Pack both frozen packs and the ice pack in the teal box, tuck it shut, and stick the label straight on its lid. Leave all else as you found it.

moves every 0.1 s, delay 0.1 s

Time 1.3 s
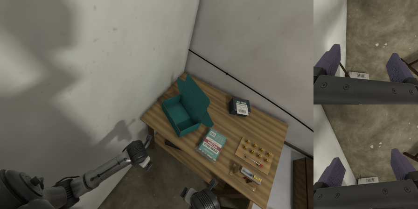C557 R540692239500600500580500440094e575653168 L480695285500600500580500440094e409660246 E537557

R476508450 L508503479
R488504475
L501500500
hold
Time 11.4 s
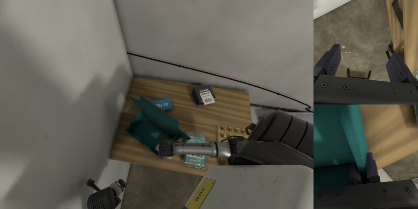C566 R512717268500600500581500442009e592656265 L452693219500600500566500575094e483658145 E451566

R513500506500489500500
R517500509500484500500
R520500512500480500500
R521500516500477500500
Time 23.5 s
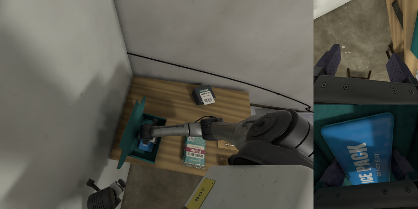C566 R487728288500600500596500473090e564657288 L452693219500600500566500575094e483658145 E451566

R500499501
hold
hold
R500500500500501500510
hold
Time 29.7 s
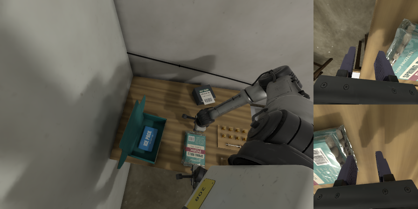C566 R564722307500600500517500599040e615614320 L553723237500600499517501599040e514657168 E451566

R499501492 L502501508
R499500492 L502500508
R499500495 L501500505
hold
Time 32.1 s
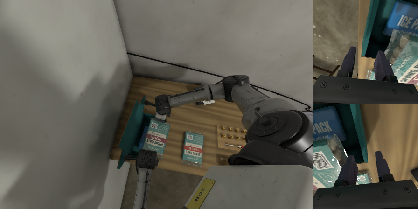C566 R503699319500600501527499596038e579631325 L485700255500600499527501596039e476661175 E451566

hold
hold
R500500497 L502499503
hold
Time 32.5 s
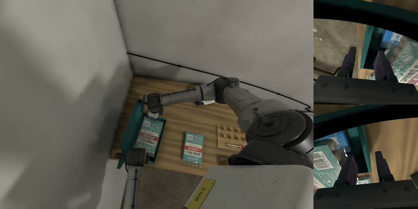C566 R498699320500600501528499596039e576632324 L479699256500600499528501596039e474661176 E451566

hold
hold
R495512498e493503499 L498511504
R491524499499499500500 L495523505
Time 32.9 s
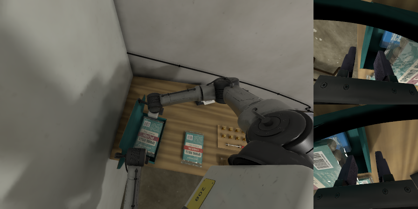C566 R498699320500600501528499596039e576632324 L479699257500600499527501596039e474661176 E451566

R492532498 L494531504
R495532497 L497531503e498499502
R498531497 L500530503e498499503
R498529497 L500527503
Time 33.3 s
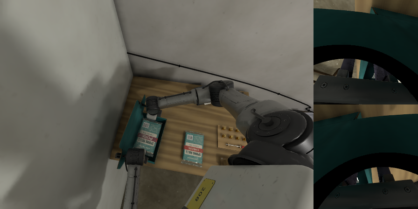C566 R495710320500600501527499596039e572636322 L477711257500600499527501596039e474661176 E451566

R498525497 L500523503
R499520497 L500518503
R499511497 L500510503
hold
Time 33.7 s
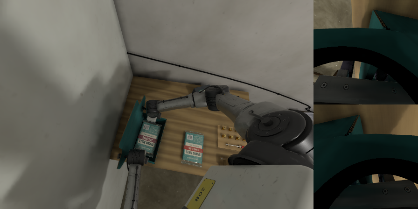C566 R495721321500600501527499596039e568640318 L477722257500600499527501596039e474661177 E451566

R498500497
hold
L500500502
R499500500 L499500499
R500497503 L499497496
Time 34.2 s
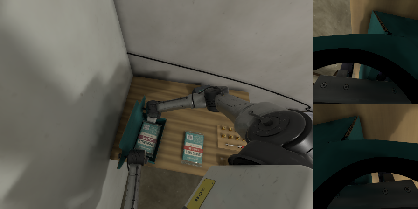C566 R495722321500600501527499596039e568640318 L477722257500600500527500596040e474661177 E451566

R501480504 L498480496
R501461503 L500461497
R504450501 L504450499
R507453499 L507453498e499500498
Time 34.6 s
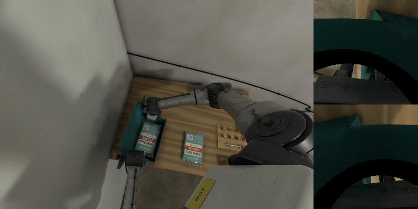C566 R495709322500600501527499596040e573635322 L477709256500600501527499596040e474661174 E451566

R507470498 L505470498e498500500
L502489499499500500500
R500499499 L500499499
hold
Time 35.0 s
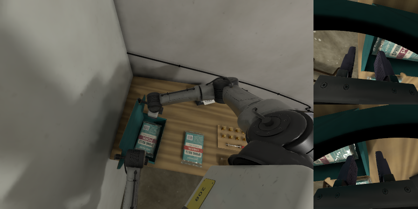C566 R497701321500600500527500596040e576632325 L478701256500600500527500596040e473661174 E451566

R505500499 L505500499
R527499495500499500500 L529499493500499500500
R553499491500498500500 L557499487500498500500
R571505489500498500500 L574504484500498500500
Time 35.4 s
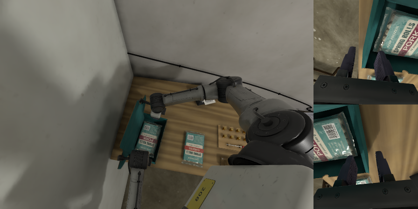C566 R503701320500600501526500596040e579631325 L485701254500600500526500596040e476661173 E451566

R570511489499498500500 L573510484500498500500e540500489
R563519489499498500500 L567519484500498500500e537498490
R561525489500498500500 L566525484500498500500e536497492
R564527488500498500500 L569527484500498500500e538495494
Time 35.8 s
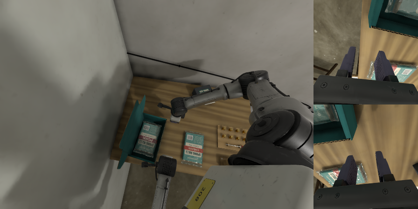C566 R531706316500600500524500597040e600622324 L514706248500600500524500597040e492661169 E451566

R565524489500498500500 L569524485500498500500e538493496
R566520489500498500500 L570520485500498499500e540491499
R563517490500498500500 L567516485500498499500e537491501
R541510493 L544510490
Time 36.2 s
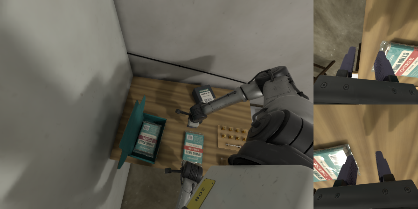C566 R557716311500600500521500598040e613613322 L543716241500600500521500598040e508659167 E451566

R516503497500499500500 L516504496
hold
hold
R500500500 L501499500
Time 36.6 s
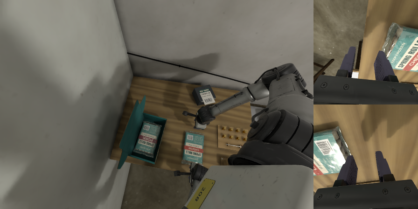C566 R565717310500600500520500598040e617609321 L550717240500600500520500598040e514657168 E451566

Le493502503
Le486504507
R500501500 L499501500e482505509
R500510500 L499510500e487504509
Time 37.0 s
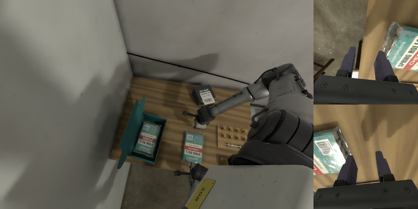C566 R564717310500600500520500598040e617609321 L550717240500600500520500598040e511658169 E451566

R499521499 L499521501e493502508
R498527499 L499527501e498500508
R499526498 L499526502
R499517497 L500517504
